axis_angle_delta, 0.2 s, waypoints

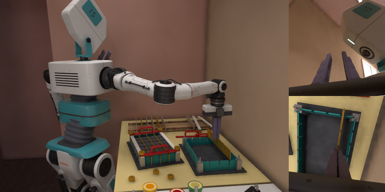R 210 -690 911, 1 0 -100, 54 -84 0, 2. L 233 -26 1330, -14 -65 74, -92 36 14, 30. Base. Camera -838 -883 1347, 85 48 -21, 48 -87 -3

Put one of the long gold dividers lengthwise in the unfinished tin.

right position: 0.0 0.0 -0.3; rotation: -0.03 0.00 1.00 0.5; gripper: 0.0
left position: 0.0 0.0 0.0
base: 0.0 0.0 0.0
